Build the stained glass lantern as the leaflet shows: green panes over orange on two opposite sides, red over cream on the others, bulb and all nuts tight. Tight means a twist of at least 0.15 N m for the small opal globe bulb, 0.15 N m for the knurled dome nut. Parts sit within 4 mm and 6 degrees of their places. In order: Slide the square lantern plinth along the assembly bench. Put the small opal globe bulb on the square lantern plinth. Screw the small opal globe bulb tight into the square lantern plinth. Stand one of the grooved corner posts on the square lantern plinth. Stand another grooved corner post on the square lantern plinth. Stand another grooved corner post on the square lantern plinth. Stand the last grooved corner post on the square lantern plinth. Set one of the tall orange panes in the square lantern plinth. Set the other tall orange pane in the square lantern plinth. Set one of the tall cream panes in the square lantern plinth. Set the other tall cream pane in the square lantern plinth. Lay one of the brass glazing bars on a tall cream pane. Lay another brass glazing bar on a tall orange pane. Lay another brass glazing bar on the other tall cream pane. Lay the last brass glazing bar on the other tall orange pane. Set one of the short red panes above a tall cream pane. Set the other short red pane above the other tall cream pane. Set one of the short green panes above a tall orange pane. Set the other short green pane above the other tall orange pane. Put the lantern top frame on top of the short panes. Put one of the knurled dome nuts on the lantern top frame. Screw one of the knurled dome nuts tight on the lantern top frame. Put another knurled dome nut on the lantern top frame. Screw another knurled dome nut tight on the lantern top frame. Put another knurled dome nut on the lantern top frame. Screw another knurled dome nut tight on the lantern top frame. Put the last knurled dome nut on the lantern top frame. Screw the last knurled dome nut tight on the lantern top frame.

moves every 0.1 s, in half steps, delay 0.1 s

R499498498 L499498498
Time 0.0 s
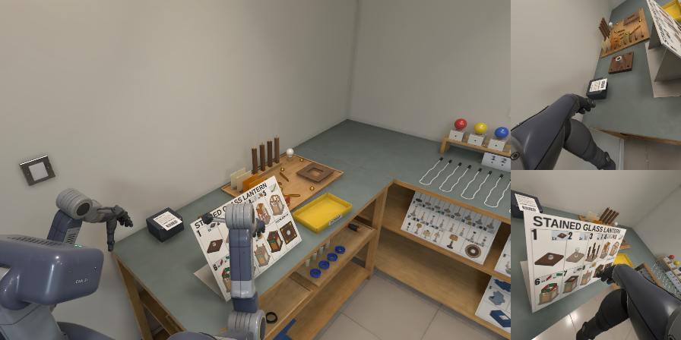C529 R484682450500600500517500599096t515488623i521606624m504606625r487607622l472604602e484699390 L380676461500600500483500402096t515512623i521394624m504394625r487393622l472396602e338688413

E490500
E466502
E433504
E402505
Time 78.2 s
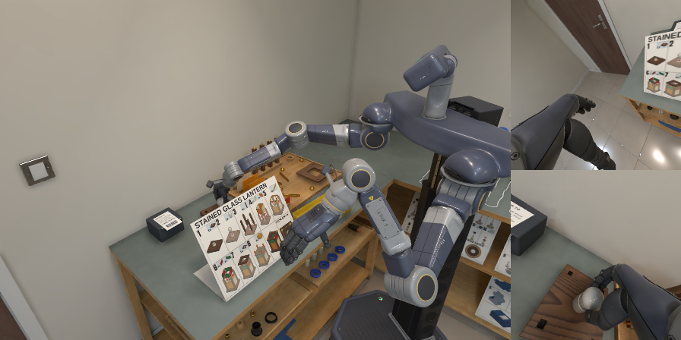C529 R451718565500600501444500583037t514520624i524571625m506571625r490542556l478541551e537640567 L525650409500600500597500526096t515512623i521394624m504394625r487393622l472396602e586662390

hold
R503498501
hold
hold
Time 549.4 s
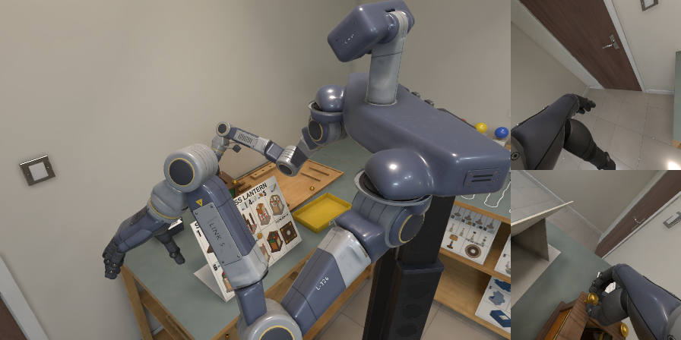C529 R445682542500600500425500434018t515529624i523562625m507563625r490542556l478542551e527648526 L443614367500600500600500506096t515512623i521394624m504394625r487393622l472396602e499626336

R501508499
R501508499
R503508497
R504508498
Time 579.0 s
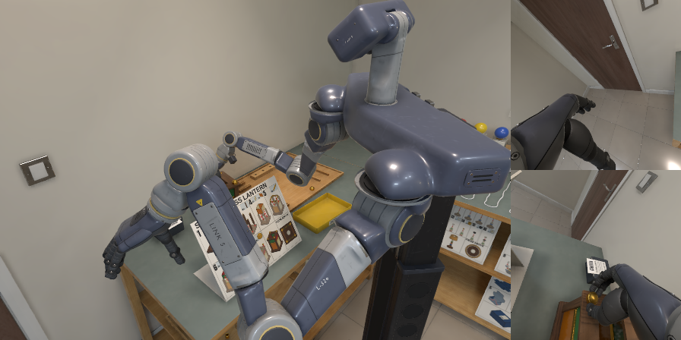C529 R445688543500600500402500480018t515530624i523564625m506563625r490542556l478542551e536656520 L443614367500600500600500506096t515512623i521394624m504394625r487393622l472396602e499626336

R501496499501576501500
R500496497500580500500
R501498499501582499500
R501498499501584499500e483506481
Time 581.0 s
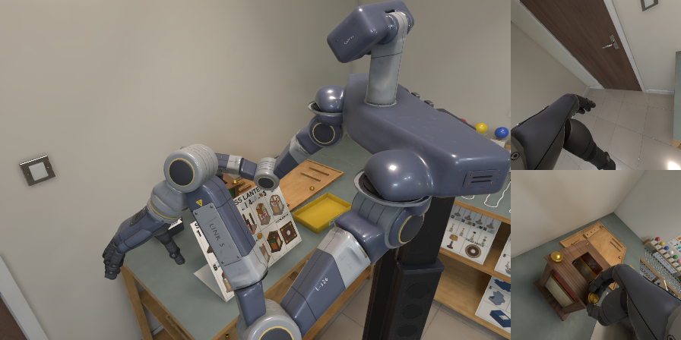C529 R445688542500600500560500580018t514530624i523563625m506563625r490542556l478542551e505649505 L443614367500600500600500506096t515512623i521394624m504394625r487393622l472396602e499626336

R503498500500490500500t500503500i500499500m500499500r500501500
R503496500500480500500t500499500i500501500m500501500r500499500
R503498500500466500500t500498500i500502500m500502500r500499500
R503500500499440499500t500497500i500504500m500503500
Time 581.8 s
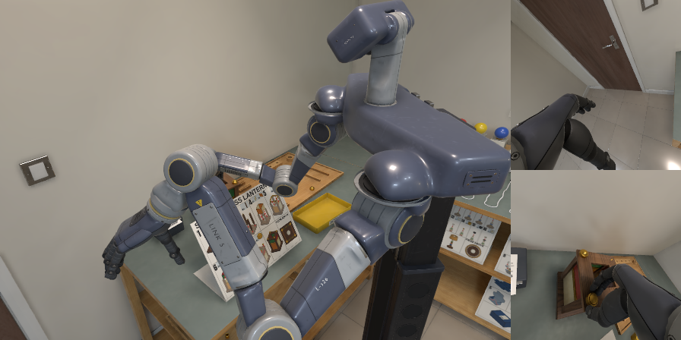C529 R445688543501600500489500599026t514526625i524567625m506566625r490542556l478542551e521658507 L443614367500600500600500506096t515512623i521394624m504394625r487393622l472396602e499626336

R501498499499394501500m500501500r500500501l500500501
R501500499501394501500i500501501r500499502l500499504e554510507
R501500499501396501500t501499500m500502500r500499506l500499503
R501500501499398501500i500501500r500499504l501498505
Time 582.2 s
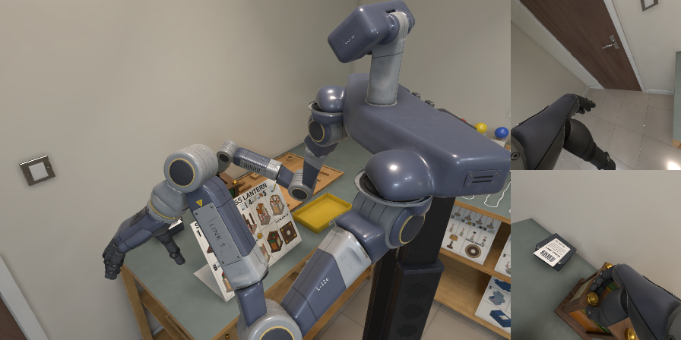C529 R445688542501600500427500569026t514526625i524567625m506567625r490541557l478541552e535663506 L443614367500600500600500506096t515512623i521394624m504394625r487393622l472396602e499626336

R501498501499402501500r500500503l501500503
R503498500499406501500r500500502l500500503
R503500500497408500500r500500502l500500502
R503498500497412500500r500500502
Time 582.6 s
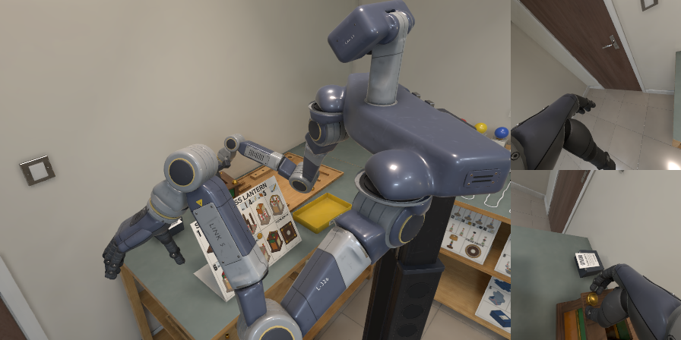C529 R445688542500600501400500501028t515525625i524568625m506568625r490541562l478540557e538660514 L443614367500600500600500506096t515512623i521394624m504394625r487393622l472396602e499626336

R503498500497414500500r500500502
R501498499500416500500r500500502l501500501
R501496499500416500500r500500502
R503496497499418499500l500499501
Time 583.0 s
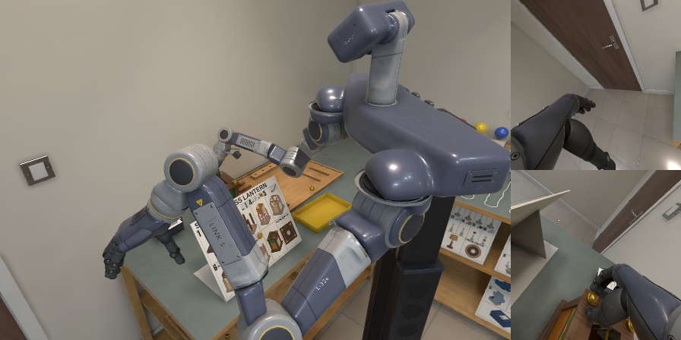C529 R445688543500600501425500433028t515525625i524568625m506569625r490540565l479540559e530650526 L443614367500600500600500506096t515512623i521394624m504394625r487393622l472396602e499626336

R503496497500422500500
R503498497499436501500
R501496499499450501500t500505500i500497500m500496500
R503496500500468500500t500506500i500496500m500495500
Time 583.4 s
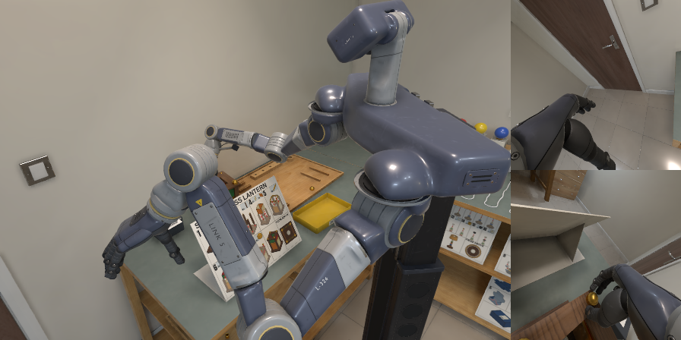C529 R445688542500600499470499405028t515525625i524568625m506568625r490540566l478539560e516636531 L442614367500600500600500506096t515512623i521394624m504394625r487393622l472396602e499626336

R504498498500482500500t500506500i500496500m500495500
R504498498500494500500t500501499i500501500m500499499
R503498497501502499500t501505498i500499499m500499499r500500499l501500499
Rt501510497i499497499m500497498r500500497l501500497
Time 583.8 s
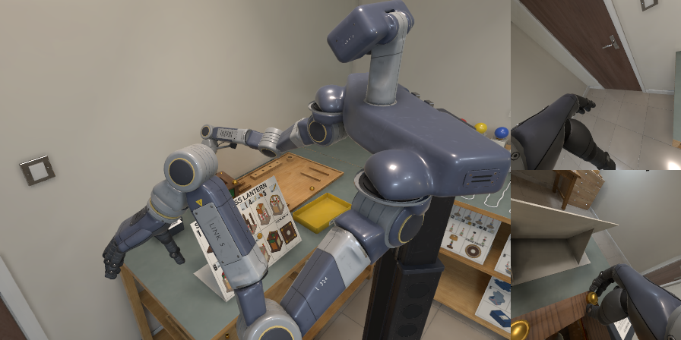C529 R445688543500600499481499402021t515529625i524565625m506564625r490540566l478539560e510631531 L443614367500600500600500506096t515512623i521394624m504394625r487393622l472396602e499626336

R503498497501502501500
Rr500500497l501500497
Ri500496499m500496499r500500497l501501497
hold
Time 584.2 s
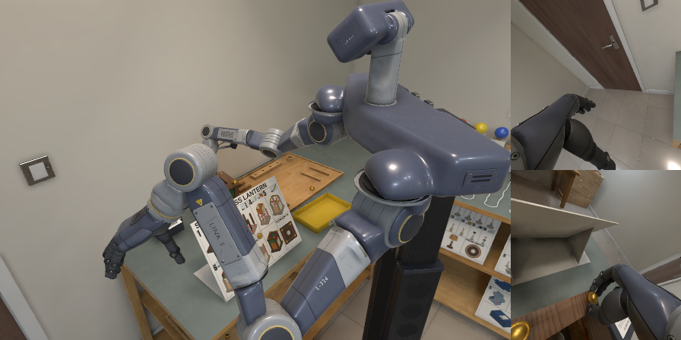C529 R445688543500600500480500402019t515531624i523565625m506564625r490540563l479539557e511632531 L443614367500600500600500506096t515512623i521394624m504394625r487393622l472396602e499626336

Rt501509498r500500497l500500498
Rr500500497l500500498
Rt502510497i499496499l500500498
Rr499501498l500501498
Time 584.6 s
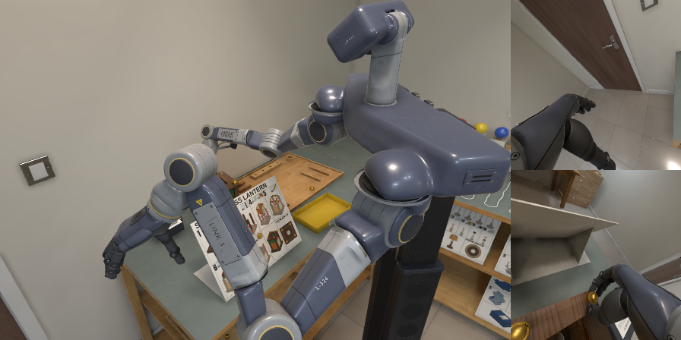C529 R445688543500600500480500402018t515530624i524564625m506563625r491540559l479539553e511632531 L443614367500600500600500506096t515512623i521394624m504394625r487393622l472396602e499626336

hold
Rl500501499
Rr500501499l500501499
R501498496500506500500
R501498496500518500500e517510505
R503498497500532500500r500501499l500501500
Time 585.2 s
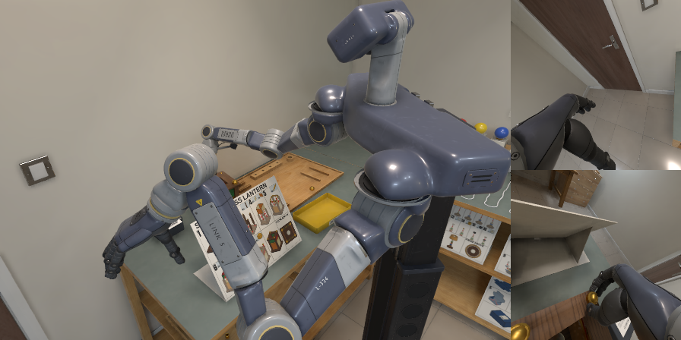C529 R444688543500600500476500403018t515530624i524564625m506563625r490542557l478541551e512633531 L443614367500600500600500506096t515512623i521394624m504394625r487393622l472396602e499626336

R503498497500548500500
R503498497500560500500
R503498497500566500500
R503498497500568500500
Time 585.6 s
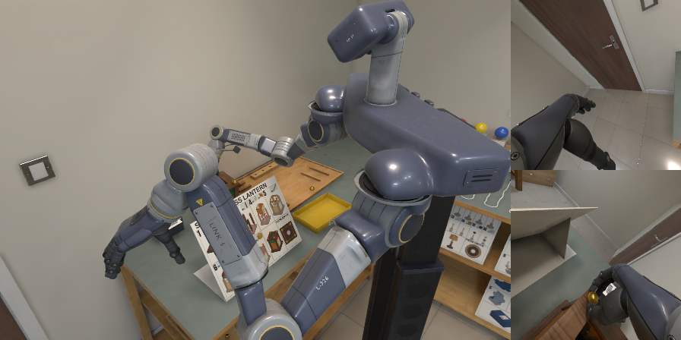C529 R445688543500600500442500419018t515530624i524564625m506563625r490542556l478542551e522641531 L443614367500600500600500506096t515512623i521394624m504394625r487393622l472396602e499626336

R501498496501570501500
R501498496501572501500
R500498497500572500500e537540464
R501498499500572500500
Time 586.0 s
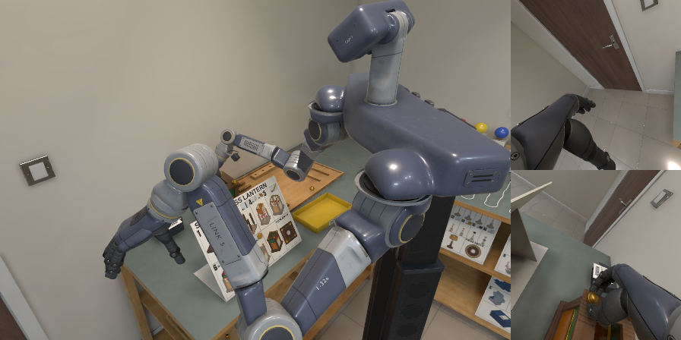C529 R445688542500600500408500460018t515530624i524564625m506563625r490542556l478542551e533653523 L443614367500600500600500506096t515512623i521394624m504394625r487393622l472396602e499626336

R501498499500572500500
R501498499500574500500
R501498499503578500500
R501498499503582500500
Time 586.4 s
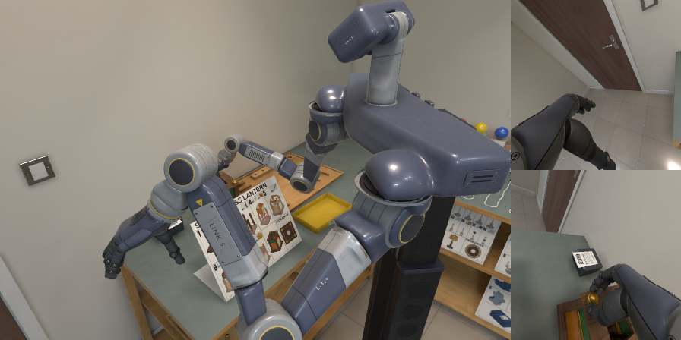C529 R445688542500600499401500515018t515530624i524564625m506563625r490542556l478542551e539660514 L443614367500600500600500506096t515512623i521394624m504394625r487393622l472396602e499626336

R500498500501584499500
R500498500501586499500
R500498500501588499500e464494494
R500498500501590499500
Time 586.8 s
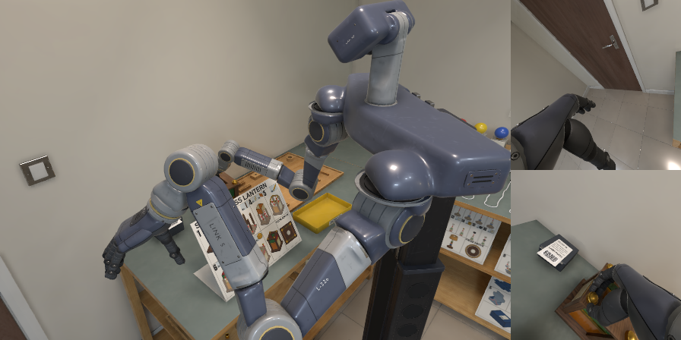C529 R445688542500600499430500572018t515530624i524564625m506563625r490542556l478542551e536663506 L443614367500600500600500506096t515512623i521394624m504394625r487393622l472396602e499626336

R501498501501592499500
R501498501501592499500
R501498501501590499500
R503498500501586499500e422460506
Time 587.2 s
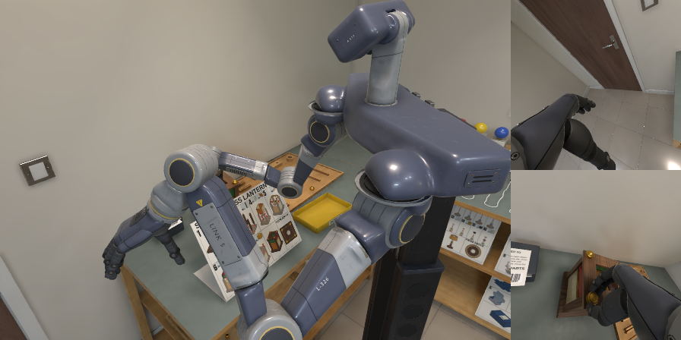C529 R445688542499600499492501600018t515530624i524564625m506563625r490542556l478542551e525660506 L443614367500600500600500506096t515512623i521394624m504394625r487393622l472396602e499626336

R503498500500580497500
R503496500500570497500
R503496500500556497500
R503498500500538500500
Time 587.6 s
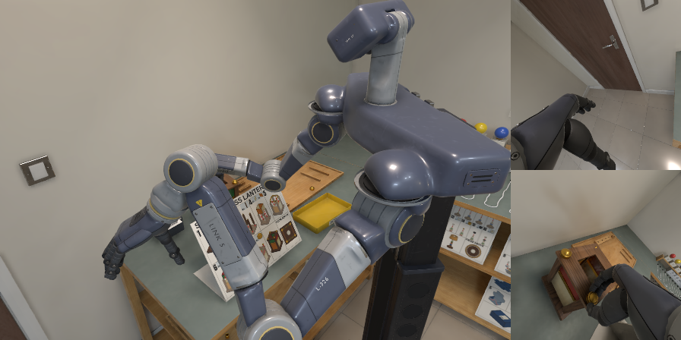C529 R445688542500600500547500588018t515530624i524564625m506563625r490542556l478542551e510652506 L442614367500600500600500506096t515512623i521394624m504394625r487393622l472396602e499626336

R503496500500522500500
R503496500500512500500
hold
hold
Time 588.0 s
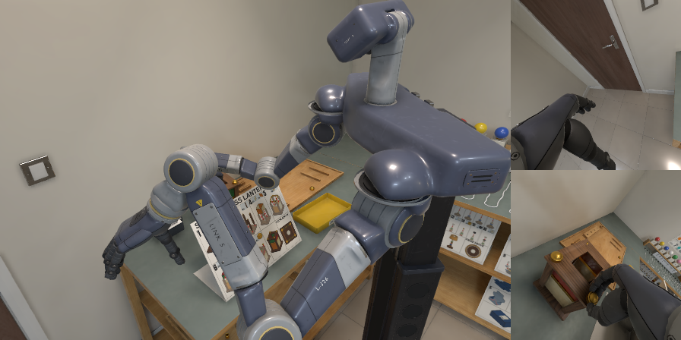C529 R445688542500600500560500580018t515530624i524564625m506563625r490542556l478542551e505648505 L443614367500600500600500506096t515512623i521394624m504394625r487393622l472396602e499626336

hold
hold
R503498503
Rt502510498i499495499r500501500
R503496503
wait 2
R503498503500496500500t502508498i500497499m500498499
R503498503500490500500t501503500i500499500m500499500
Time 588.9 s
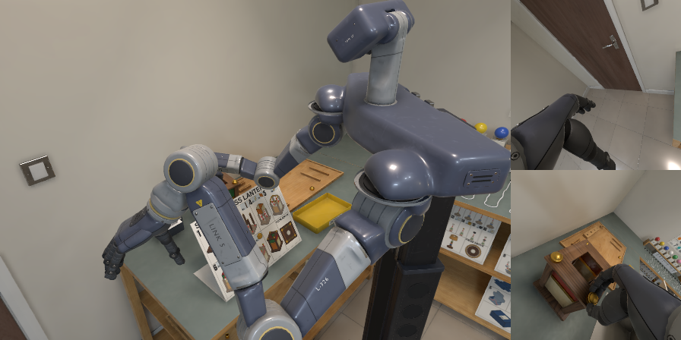C529 R445688543500600500560500580018t515530624i523563625m506563625r490543556l478542551e505648505 L443614367500600500600500506096t515512623i521394624m504394625r487393622l472396602e499626336

R504498501500480500500t500499500i500501500m500501500
R503498500500464500500t500498500i500503500m500502500
R501500501500440500500t500497500i500504500m500504500
R501500501500418500500i500502500
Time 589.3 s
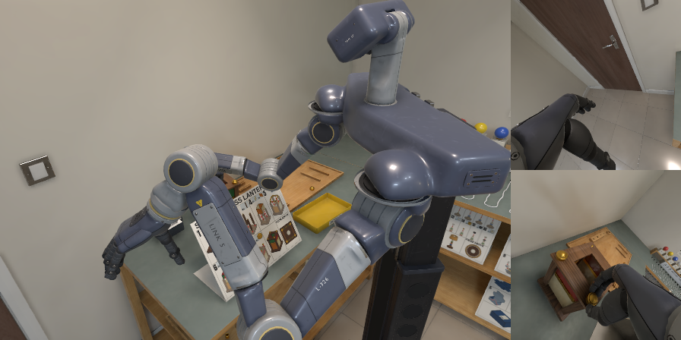C529 R445688543500600500546500589022t515528625i523564625m506564625r490543556l478542551e509651506 L443614367500600500600500506096t515512623i521394624m504394625r487393622l472396602e499626336

R504498498500406500500i500501500e581540508
R503498497500398500500t500500499
R503500497500394500500
R501500499499394501500
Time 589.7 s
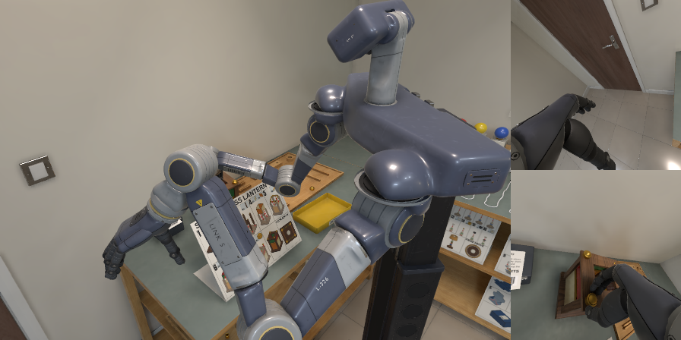C529 R445687543501600500489500599027t515525625i524567625m506567625r490543556l478542551e525660507 L443614367500600500600500506096t515512623i521394624m504394625r487393622l472396602e499626336

R501500499499394501500e555512506
R501498499500394503500r500500503l500500502
R503498500500398503500i500501500m500501500r500498506l501498505
R501498501499402501500r500499503l501497504
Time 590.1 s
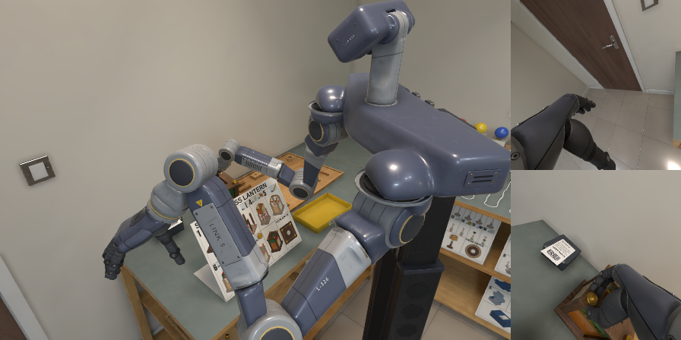C529 R445688543501600500420501560027t515525624i524567625m506567625r490543556l478542551e537663508 L443614367500600500600500506096t515512623i521394624m504394625r487393622l472396602e499626336

R501500501499406501500r500498505l501498504
R503500500499410501500r500499505l500500503
R501498499497414500500e475454561
R501496499497414500500l500500502
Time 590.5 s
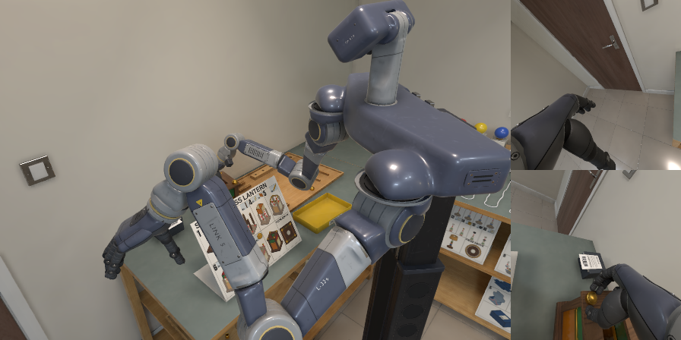C529 R445688543500600501401500483028t515525624i524568625m506568625r490541564l479539557e537657518 L443614367500600500600500506096t515512623i521394624m504394625r487393622l472396602e499626336

R501498499499416499500
R501498499500418500500
R503496497499418501500
R503496497499422501500
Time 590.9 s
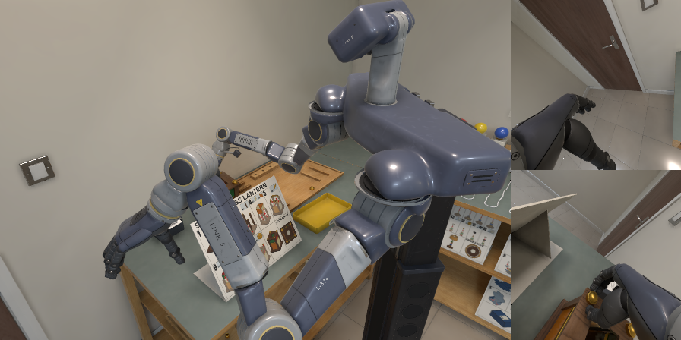C529 R445688543500600501431501428027t515526624i524568625m506568625r490541566l479540559e527646529 L443614367500600500600500506096t515512623i521394624m504394625r487393622l472396602e499626336

R501496499500436500500
R501496499500450500500t500503500i500497500m500496500
R504496498500468500500i500496500
R504498498500482500500t500503500i500496500m500496500
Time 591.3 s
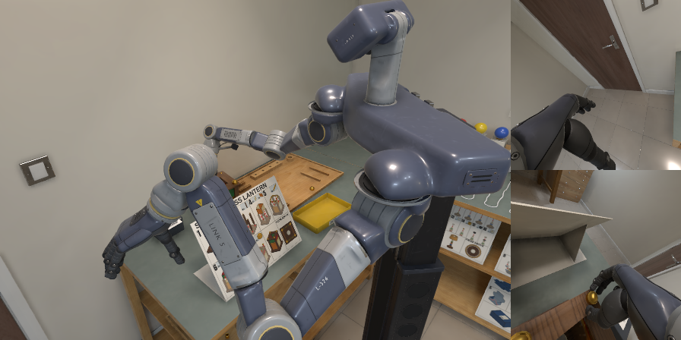C529 R444688543500600500470500405027t515526624i524568625m506568625r490541566l479539559e513633532 L442614367500600500600500506096t515512623i521394624m504394625r487393622l472396602e499626336

R504498498t500503500i500496500m500496500
R503498497500502500500i500501500
Rt500499500i500499500m501500500
Rt501504499i500498499m500499499r500500499
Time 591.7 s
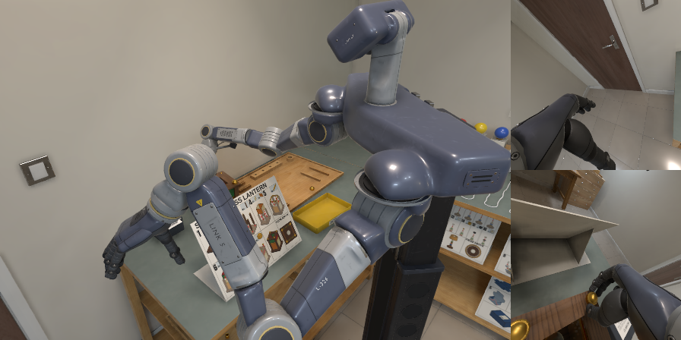C529 R445688543500600499481499402020t515529624i524564625m506563625r490541566l479539559e511631532 L443614367500600500600500506096t515512623i521394624m504394625r487393622l472396602e499626336

Rt501507498i499496499m500497498r500500497l500500497
Rt501504499i499498499m500498499
Ri499497499m500498499r500500497
Rt500505499r500500497l501501498
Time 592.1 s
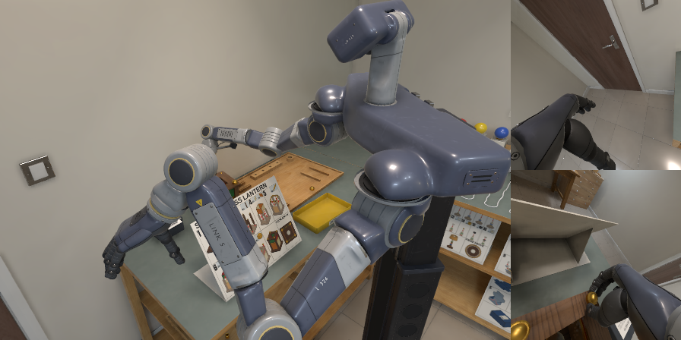C529 R445688543500600499480499402019t515529624i523564625m506563625r490541563l478540557e511631531 L443614367500600500600500506096t515512623i521394624m504394625r487393622l472396602e499626336

Rm500497499l501501498
R503498497r500500497l501501498
Rt501506499i500496499l500500498
Rr500501497l500500498
hold
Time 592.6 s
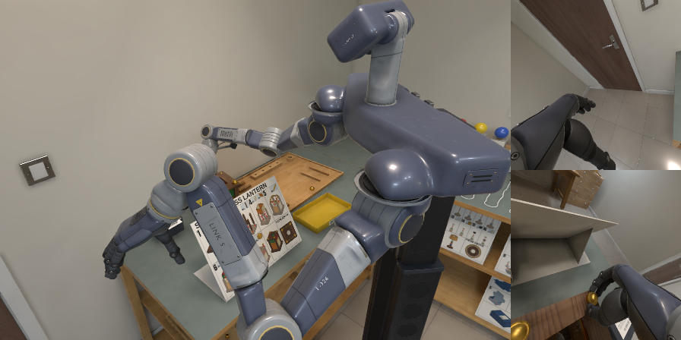C529 R445688543500600499480499402019t515529624i524564625m506563625r491541559l479541553e511631531 L443614367500600500600500506096t515512623i521394624m504394625r487393622l472396602e499626336

hold
R503498497500512500500r499501499l500501499
R503498497500526500500
R503498497501542501500e548538502
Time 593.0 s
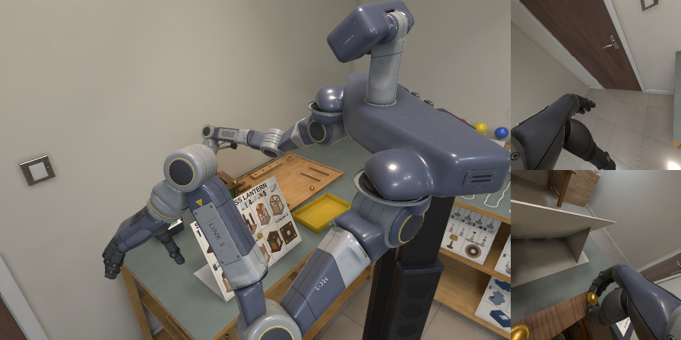C529 R445688543500600499474500403019t514529624i524563625m506563625r490542557l479541552e512632532 L442614367500600500600500506096t515512623i521394624m504394625r487393622l472396602e499626336

R503498497501556501500
R503498497500564500500
R503498497500566500500
R503498497500568500500t502507498r500501499
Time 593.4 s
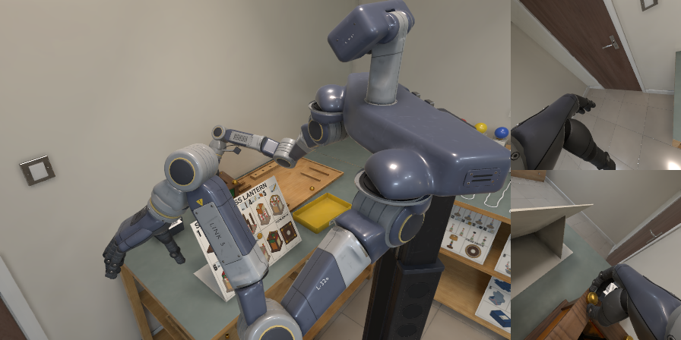C529 R445688543500600500436500423019t514529624i524563625m506563625r490542557l478542552e524642531 L443614367500600500600500506096t515512623i521394624m504394625r487393622l472396602e499626336

R501498499500570500500t502508498m500497499
R501498499500570500500t502509498i499496499m500496499l500500499
R503498497500570500500t502510498e534538464
R501498499500572500500i499495499m500495499
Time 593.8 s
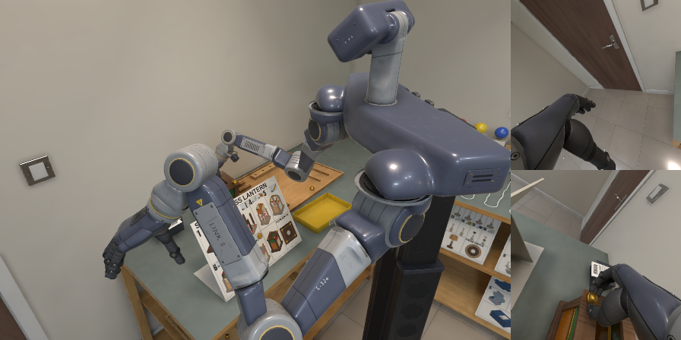C529 R445688543500600500406500466018t514530624i524563625m507563625r490543556l478542551e534653523 L443614367500600500600500506096t515512623i521394624m504394625r487393622l472396602e499626336

R501498499500574500500
R501500499500576500500
R501500499500578500500
R501500499500582500500
